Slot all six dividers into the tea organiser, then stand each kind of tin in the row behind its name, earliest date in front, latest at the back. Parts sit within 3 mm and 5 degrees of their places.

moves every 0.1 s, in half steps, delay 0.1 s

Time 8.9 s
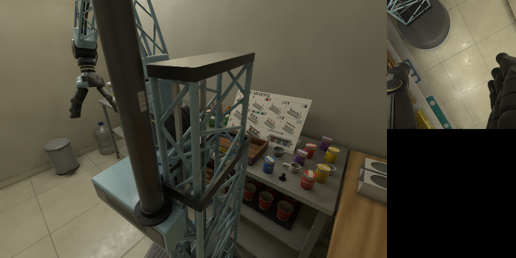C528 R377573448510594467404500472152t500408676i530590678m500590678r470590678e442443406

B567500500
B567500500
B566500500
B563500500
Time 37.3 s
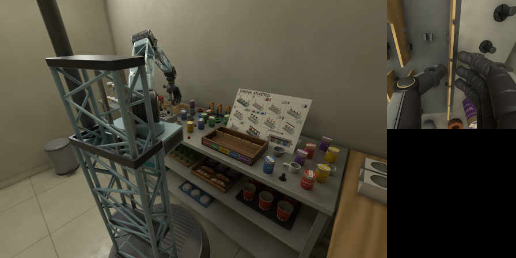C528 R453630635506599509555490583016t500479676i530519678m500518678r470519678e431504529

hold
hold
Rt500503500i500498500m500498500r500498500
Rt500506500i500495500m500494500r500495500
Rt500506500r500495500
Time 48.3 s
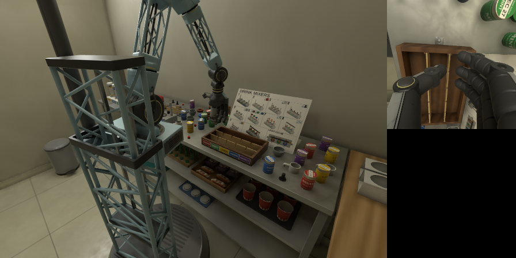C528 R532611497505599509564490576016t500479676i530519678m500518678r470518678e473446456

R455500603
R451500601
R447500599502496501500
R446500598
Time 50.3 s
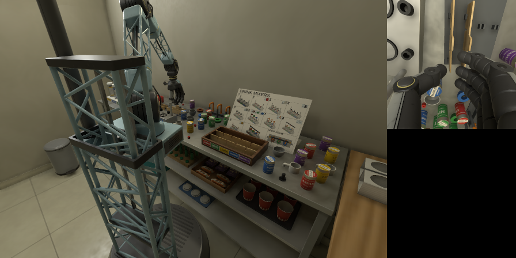C528 R461611590507599509556488582016t500479676i530519678m500518678r470518678e433467499

R471520526
R487514512
R496506503
hold
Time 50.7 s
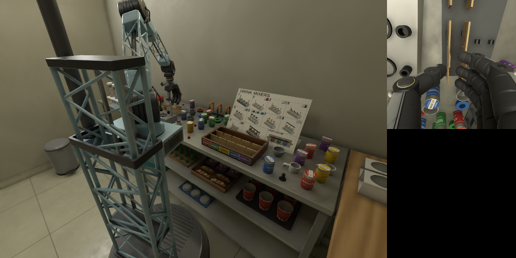C528 R457614594507599510556488582016t500479676i530519678m500518678r470518678e430470502

hold
hold
hold
R500518500
R500538500501498498500
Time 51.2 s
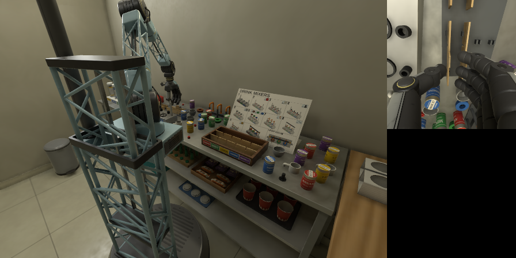C528 R457614594507599510556488582016t500479676i530519678m500518678r470518678e431470502

R500544500
R500536500
R501526498
R500520500
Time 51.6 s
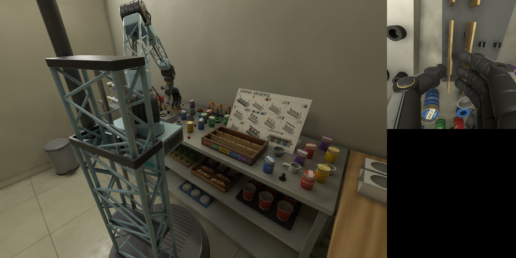C528 R457623594507599510555488583016t500479676i530519678m500518678r470518678e430474506

R500512500
hold
hold
hold
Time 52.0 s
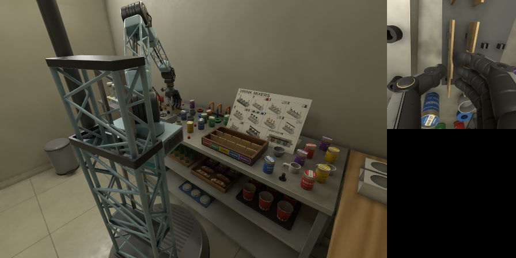C528 R457625594507599510555487583016t500479676i530519678m500518678r470518678e430475507

Rt500505499i500497500m500497500r500496499
Rt500506499i500495500m500496500r500494499
Rt500506500m500496500r500495500
Rt500505500i500495500m500496500r500496500
Rt500505500i500495500m500496500r500496500
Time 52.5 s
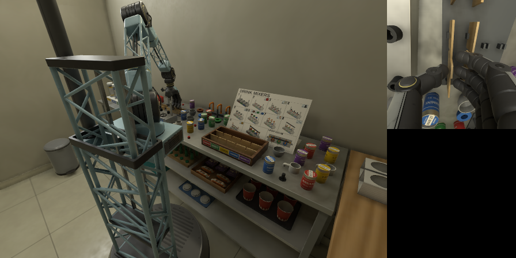C528 R457625594507599510555487583007t500484676i530515678m500514678r470514678e430475507

Rt500505500i500495500m500496500r500495500
Rt500505500i500495500m500495500r500495500
Rt500502499i500499500m500499500r500500499
Rt500505497i500499499m500497498r500499499
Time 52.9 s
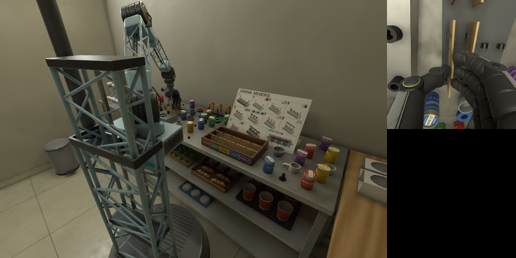C528 R457625594507599510555487583001t500488677i530509678m500512679r470508678e430475507

Rt500509495i500497498m500494497r500498498
Rt500510495i500496498m500493497r500496499
Rm500492497
hold
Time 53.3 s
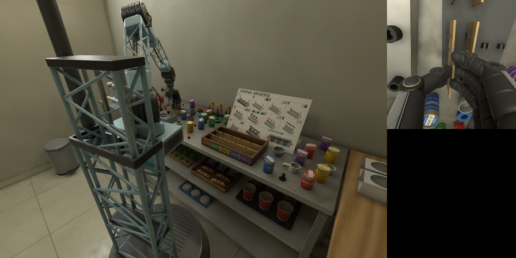C528 R457625594507599510555487583000t500491675i530506676m500513678r470506676e430475507

Rm500491497
hold
R500486500
R500462500
R503434495
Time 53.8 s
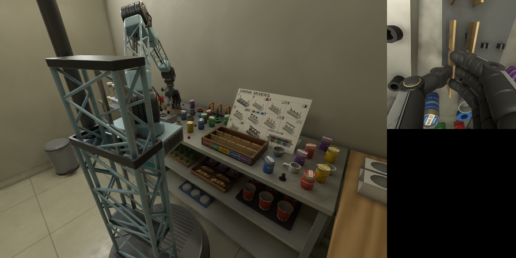C528 R457623594507599510555487583000t500491674i530505676m500513678r470505676e430473505

R509412487
R523410469500498500500
R540424448500492500500t500507498i500499500m500490496
R556448430500486500500
